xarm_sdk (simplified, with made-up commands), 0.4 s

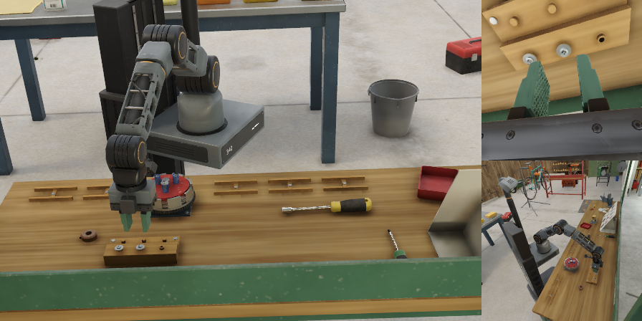R 216 -550 900, 0 -1 -100, 93 36 0, 33. Base. Camera 1025 -1490 1740, -43 76 -49, 88 47 -4
arm.set_servo_cartesian([216.2, -549.9, 900.4, 180.0, 0.5, 111.2])
arm.set_gripper_position(295)
base.move(0.0, 0.0, 0.0)

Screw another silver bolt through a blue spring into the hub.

arm.set_servo_cartesian([217.8, -555.6, 870.6, 180.3, 0.7, 117.5])
